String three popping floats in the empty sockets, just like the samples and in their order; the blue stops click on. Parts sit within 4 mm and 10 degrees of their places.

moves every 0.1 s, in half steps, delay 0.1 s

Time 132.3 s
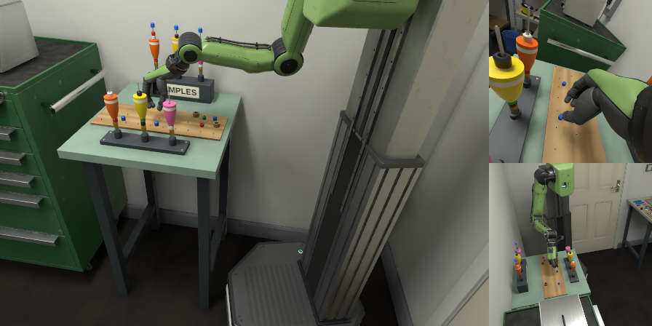C535 R437619489488598484412497548017t515530625i524563626m506563626r490540566e539575499

hold
R498500501
hold
R499504498
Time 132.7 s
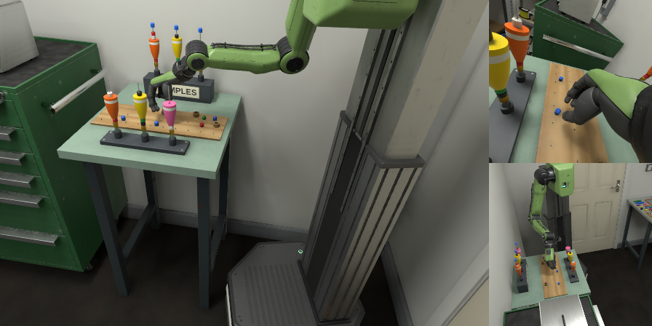C535 R438622491486598484412496548017t515530625i524563626m506563626r490540566e540574500

R492522491500496500500
R486540483500492500500
R487544484500492500500
R492538491500494500500t500506500i500494500m500495500
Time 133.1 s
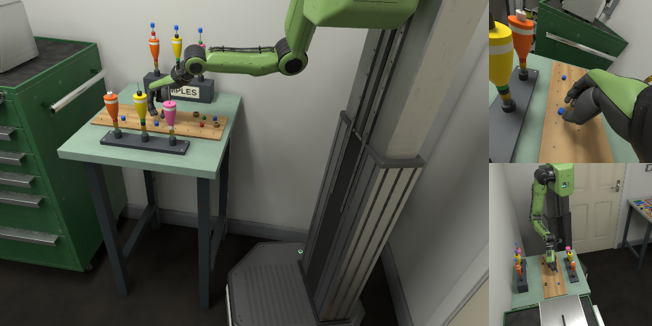C535 R436627489487598483411496545017t515530625i524563626m506563626r490540566e538575496

R498522497t500505499i500497499m500498499
R500510500t500506499i500496499m500497499r500500498
Rt500502499i500498499r500499500
Rt500504499i500497500m500497500r500500499
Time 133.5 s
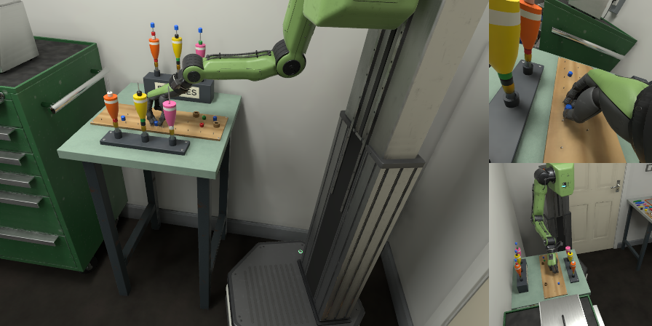C535 R436631488487598483410496543009t515535624i524559625m506559625r490540565e537576495

Rr500501498
Rr500500497
R501498497r500500497
R501480490r500500498
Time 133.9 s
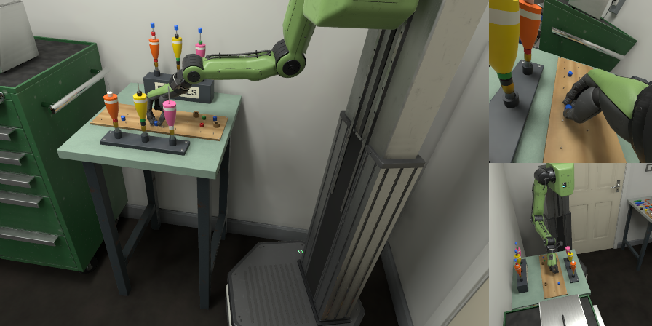C535 R436631488487598483410496543008t515535624i524558626m506559625r490541563e537576495

R500456481500498500500
R497430471500496500500
R496414462500496500500
R496408457500494500500
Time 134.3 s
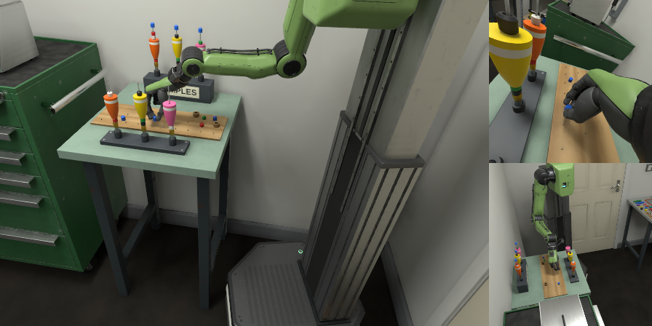C535 R435620484487598483409496542008t515535624i524558626m507559625r490541561e537576494

R496408457500494500500
R495408456500492500500
R495408456500492500500
R496410457500492500500
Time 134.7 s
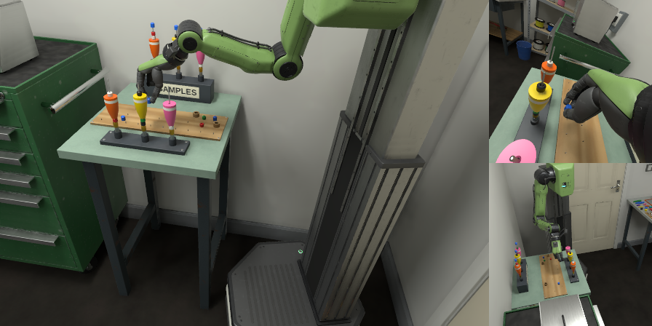C535 R435601475488598483407495537007t515535624i524558626m506558625r490541561e532577489

R495416460499492498500
R497430466499492498500
R498446475500494500500
R500470486500496500500
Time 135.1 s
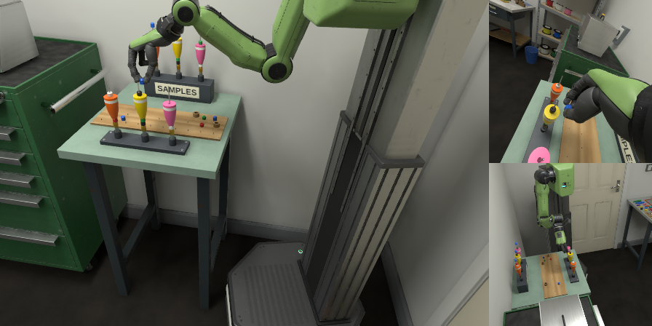C535 R434584467489598482405496532007t515535624i524558626m506558625r490541561e524576483

R500488493
hold
hold
R496502486504490499500
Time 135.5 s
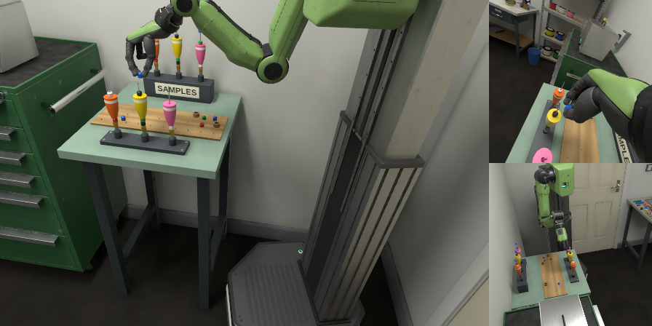C535 R434581466490598481405496531007t515535624i524558626m506558625r490541561e523576482

R492504474506480498500t502504499i499498499r500501499
R492504474506482498500
R495506484504490499500
R498512494
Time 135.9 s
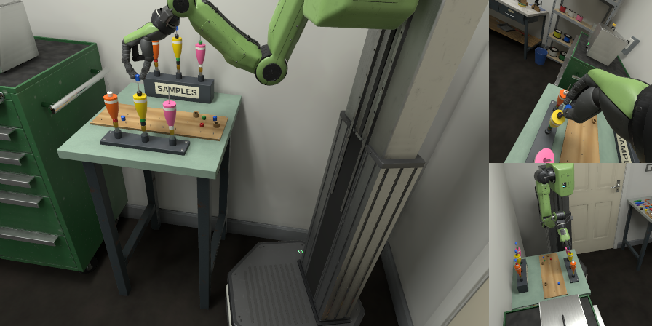C535 R433582462492598485402495521007t516535624i524558625m506558625r490542560e522576478

R502516499t500503499
R502514499500500500500t500501500i500499500m500499500
R500508500t500499500i500501500m500501500
R500504500t500498500i500502500m500503500
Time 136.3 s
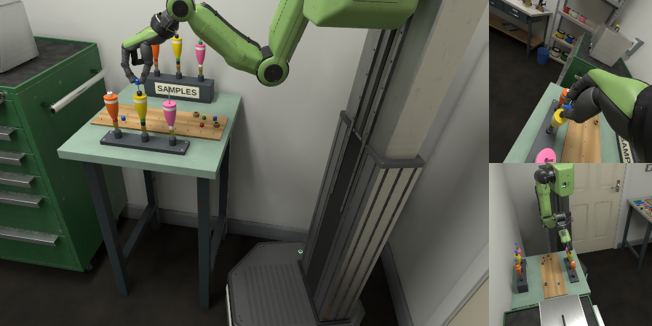C535 R433585462492599485402495519008t516535624i524558626m506558626r490542560e523576478

R500502500t500497500i500503500m500504500
hold
Ri500502500r500499502
Rr500499504
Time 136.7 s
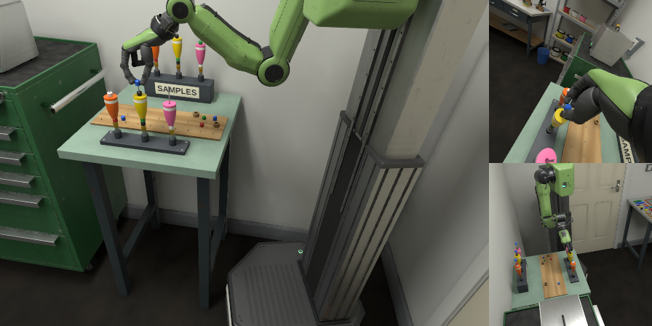C535 R433585462492599485402495519014t516532624i524561625m507562626r490542560e523576478

R499498498502496499500i500501500r500499504
R498494497511486495500r500500503
R498490497519476492500t499500500r500500502
R498488497522470493500
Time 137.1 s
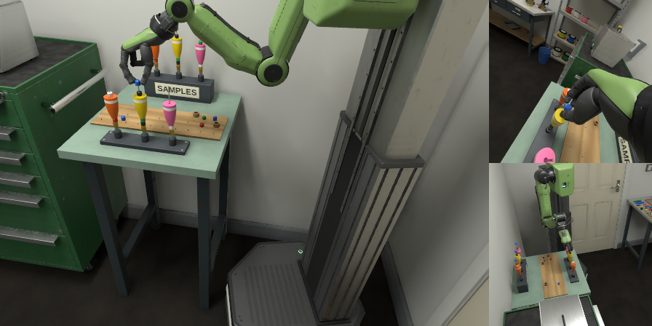C535 R433585462495599489401497513015t516532624i524562625m507562626r490541565e520576476

R498490497519474492500
R501494497511484495500
hold
hold
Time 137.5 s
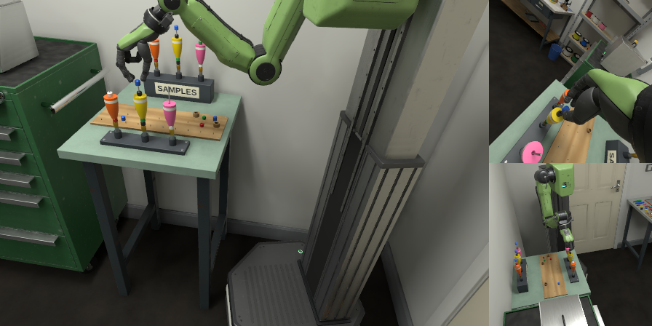C535 R433583461500600500400500497015t515532624i524562625m507562626r490541566e517575475

R500500500t500502500i500498500m500498500
Rt500505500i500495500m500494500
Rt500505500i500495500
Rt500505500i500494500m500494500
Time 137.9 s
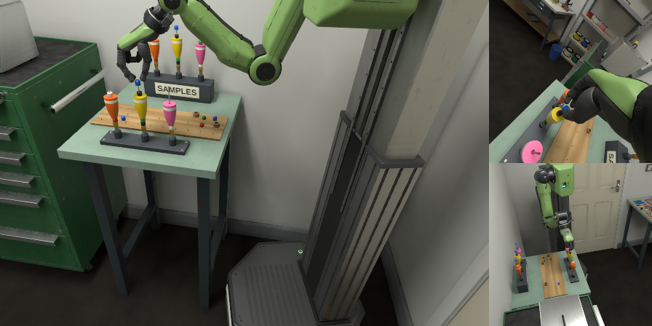C535 R433583461500600500400500497007t515535624i524558626m507558626r490541566e517575475

Rt500505500i500494500m500494500
Rt500505500i500494500m500494500
Rt500501499i500497499m500498499
Rt500505498i499498499m499497498r500500499
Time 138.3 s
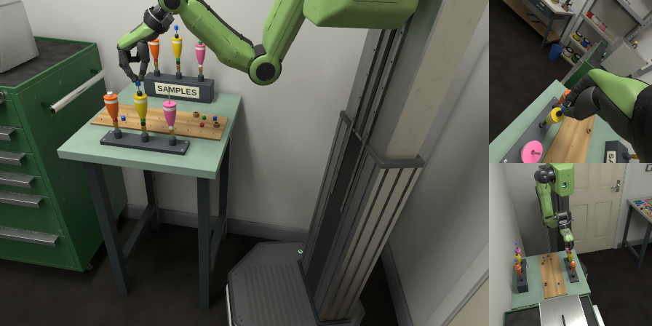C535 R433583461500600500400500497000t515538625i524552626m507554627r490541566e517575475

Rt501509496i499498498m499496496r500500497
R500506500t501507498m500497498
R500512500m500497499r500500497
R500520500t501505499i499497499m500498500r500500497
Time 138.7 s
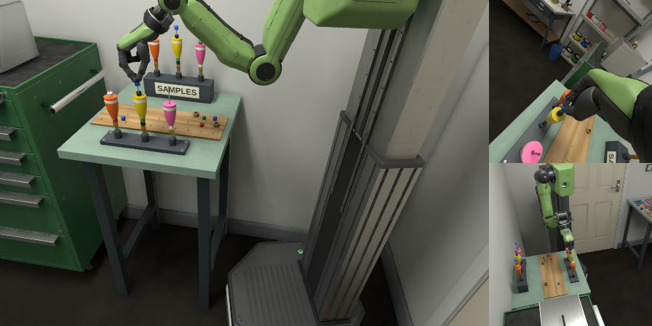C535 R433583461499600500400499497000t515542623i524553625m506551624r490541563e517575475

R502526499t501506498i499496499
R503530501i499495499m500498500r500500497
R501534502
R499536503r500501497
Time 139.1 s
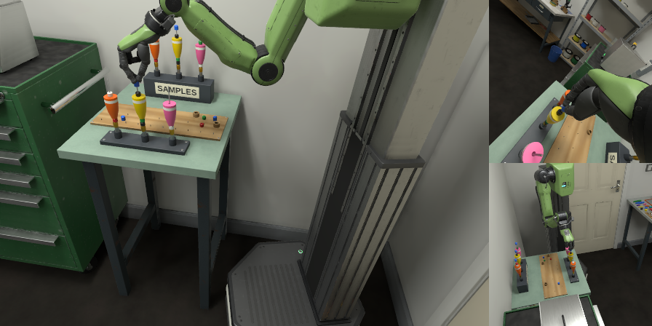C535 R433584461497600500400497497000t515543623i524553625m506549623r490541559e518575475

Rt500503499i499497499m500501500
hold
hold
R502524503r500500501
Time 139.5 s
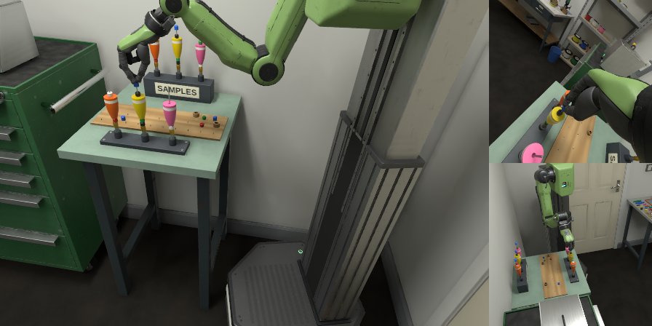C535 R432584461497600500400497497000t515543623i524553625m506550623r490542557e518575475

R503514505t500501500i499499500
R501504504t500499500i500501500r500500499
R499496503499502496500t500498500i500502500m500501500r500500499
R501496502t500497500i500503500m500503500
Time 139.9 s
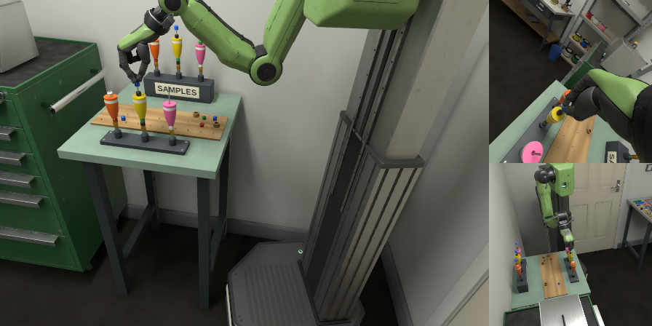C535 R433583461500600500400500498000t515541623i524554625m506551624r490542557e517575475

R501498502500500500500t500496500i500504500m500504500
R502506499t500493501i500507500m500508501r500499503
R500514500t500494501i500506500m500508501r500499505
R500516500t500495501m500507501r500499506
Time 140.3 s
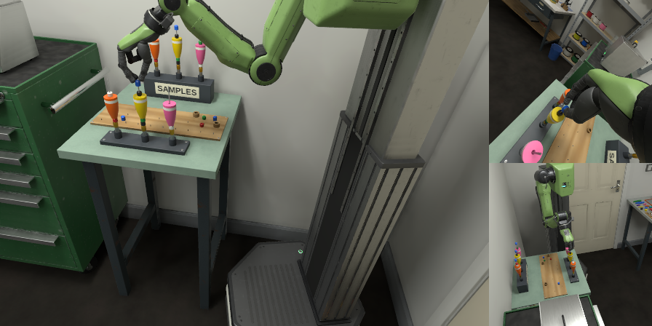C535 R433584462500600500400500498009t515535623i524560625m506558624r490541560e518575475

R500512500t500497501r500500506
R500508500t500498501m500502501r500500504
hold
Rt500499500
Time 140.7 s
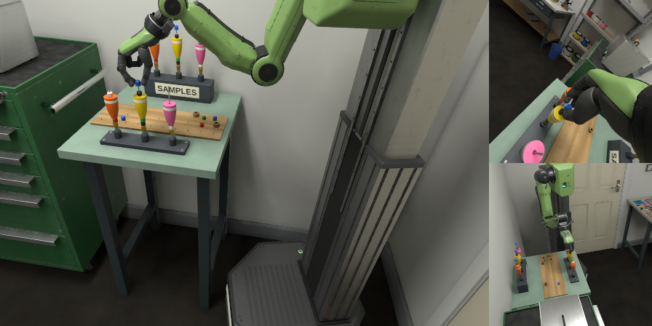C535 R433586462500600500400500498015t515532625i524562625m506562625r490540565e519575475

Rt500505500i500495500m500496500r500500501
Rt500506500m500495500
Ri500494500m500495500
Rt500501500i500498500m500495500
Rt500504499i499498499m500499499
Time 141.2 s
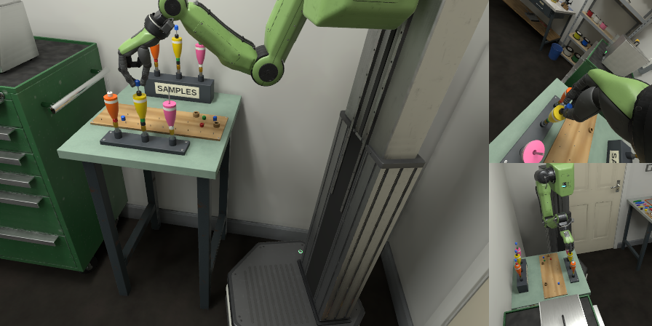C535 R433586462500600500400500498008t515535625i524558626m506558626r490540566e519575475

Rt501508497i499497498m500498498r500500498
R499500498i499497499r500500497
R499496498t501508498i499496499m500497499
R500490500i499495499r500500497
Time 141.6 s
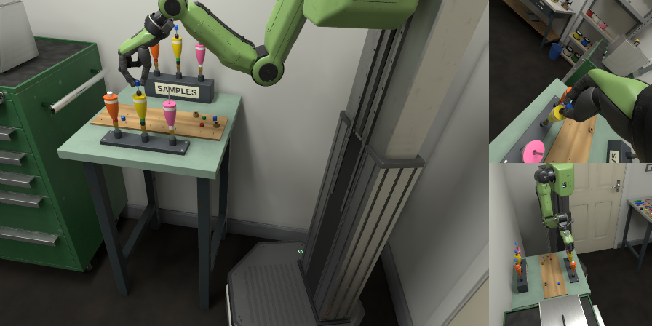C535 R433586462500600500400500498006t515537624i524558626m506558625r490540564e519575475

R500484500r500500497
R500480500
R500484500t500507498r500501498
hold
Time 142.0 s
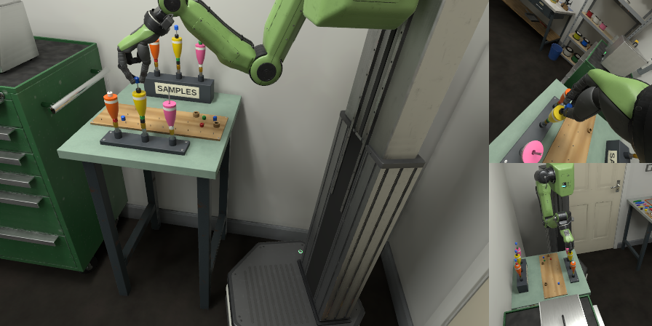C535 R433583462500600500400500498006t515536625i524558626m506558625r490541561e517575475

hold
hold
R500506500
R499512498
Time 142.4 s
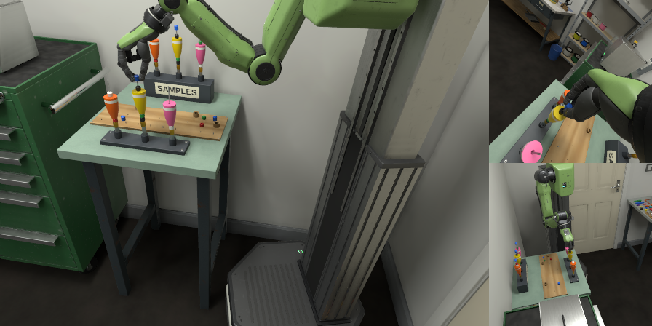C535 R433583462500600500400500498006t515536625i524558626m506558625r490542560e517575475

R501516497
R502514499t501505498i499497499m500498499r500500499
R500508500t500502500i500499500m500499500
R500504500t500499500i500501500m500501500r500500501
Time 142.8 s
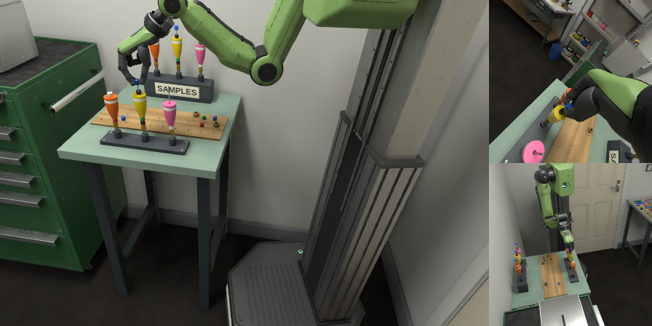C535 R433586461500600500400500498006t515536625i524558626m506558625r490542559e519575475

Rt500498500i500502500m500502500r500500501
Rt500497500i500503500m500504500
Rt500496500i500504500m500505500
Rt500495500i500505500r500499502
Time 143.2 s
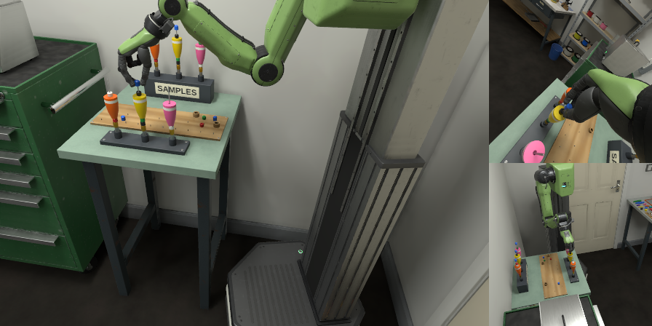C535 R433586461500600500400500498012t515533625i524560626m506561626r490542560e519575475

Rr500499504
R501502504t500498500i500501500r500499504
R500508519503506501500r500500503
R503516534501510502500r500500502
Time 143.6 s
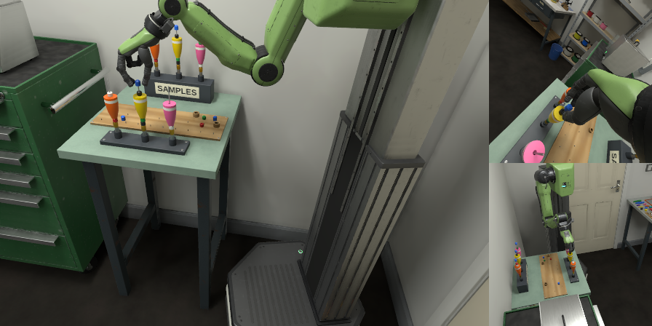C535 R433586462500600500400500498019t515529625i524564626m506564626r490540564e519575476

R515522541501514502500
R532528541501514502500t501502500i500499500m500499500
R550540539502512503500
R561548538501512504500
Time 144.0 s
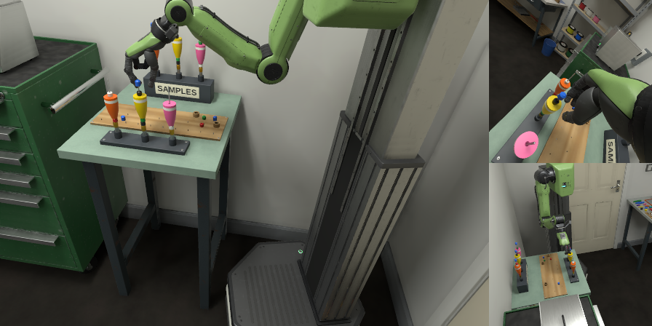C535 R437592471499600501400499508018t515530625i524563626m506563626r490540566e529577485

R570554537499512503500
R574558540499510503500
R574560540499508503500
R571558539497508502500
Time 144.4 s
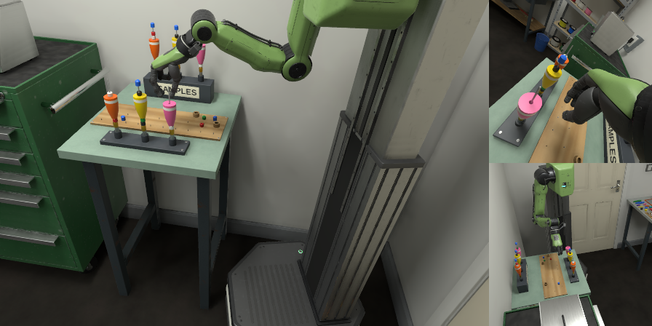C535 R452604479496600501401496515016t515531625i524563626m506563626r490540566e549575496

R568554537497508502500
R564550535497506502500
R557546532496504501500
R549540530
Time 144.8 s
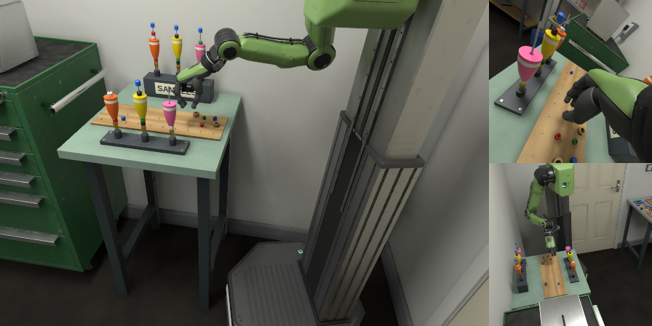C535 R466615487495600498402495520016t515531625i524563626m506563626r490540566e565569507

R541534526497502499500
R531526518
R517514508498500501500
hold
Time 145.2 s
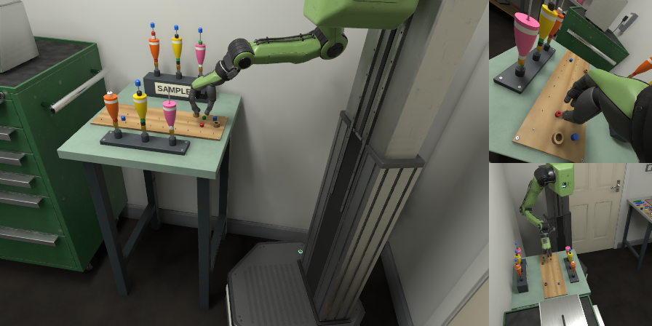C535 R474621492495600496402496521016t515531625i524563626m506563626r490540566e570564512

R500500500
hold
R499506498
R494526492500498500500
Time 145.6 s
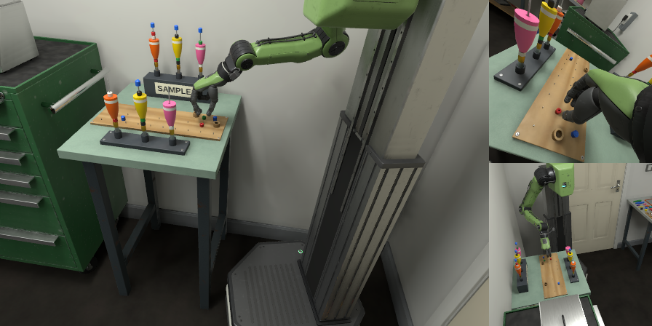C535 R474622492495600496402496521016t515531625i524563626m506563626r490540566e571564512

R491544489500496500500
R492546491500496500500
R497536495500496500500t500505500i500494500m500494500
R499520498
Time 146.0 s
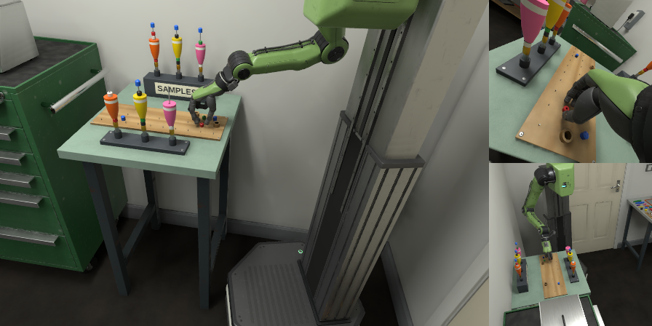C535 R473631490495600495402496518015t515532625i524562626m506562626r490540566e569568506

R500508500t500504499i499497499m500499499
Rt500503499i500498499m500498499
Rt500503499
Ri500498500m500499500
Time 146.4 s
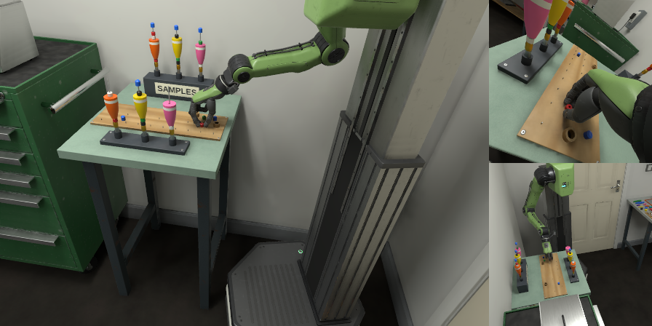C535 R473631489495600495402495518008t515535625i524558625m506558625r490540566e569568506

R499502503t500505498i499498499m500499499r500500498
R494496502r500500497
R478480495502502499500i499498499m500498499
R458462487t501504499r500500497
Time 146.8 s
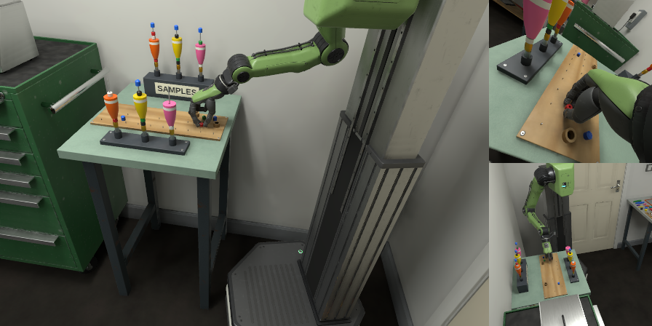C535 R471630489495600496402496518007t515536624i524557625m506559625r490540563e568569505

R438446479501504502500r500501498
R425436473501504502500
R419432472
R419432475502502499500
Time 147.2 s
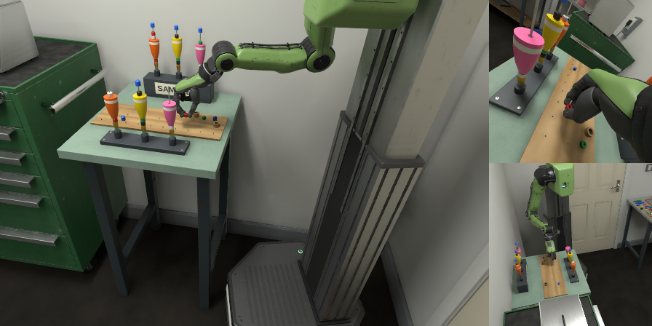C535 R456617484494600497402495521007t515536624i523557625m506558625r490541561e555574499

R419434475
R419434475
R419434475
R420432476
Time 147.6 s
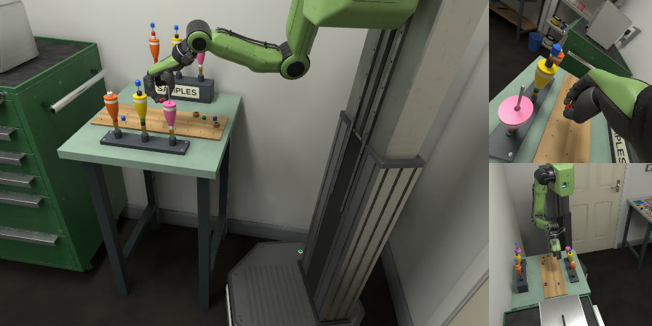C535 R439603479495600497402495521007t515536624i523557625m506558625r490541561e535576492

R420432476498498501500
R420434476498496501500
R421436475500494500500
R427442476500494500500
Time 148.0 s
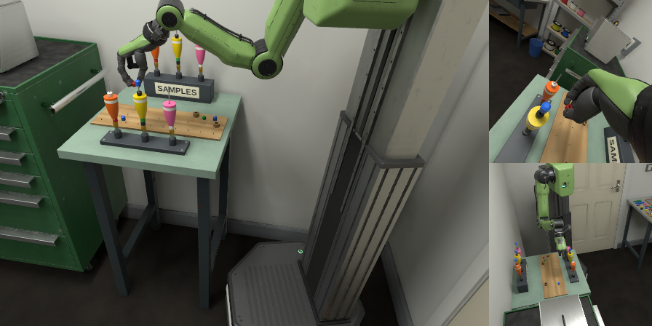C535 R422589473495600497402496519007t515536624i523557625m506558625r490541561e514573484

R439452476498494501500t499504499
R455466479498496501500
R478484488
R495496496
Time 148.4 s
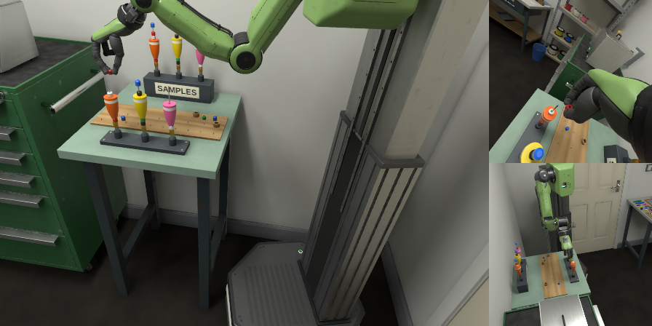C535 R412582469495600495401496516007t514536624i523557625m506559625r490541561e503569480

hold
hold
R498500487503492501500
R497502473503486501500
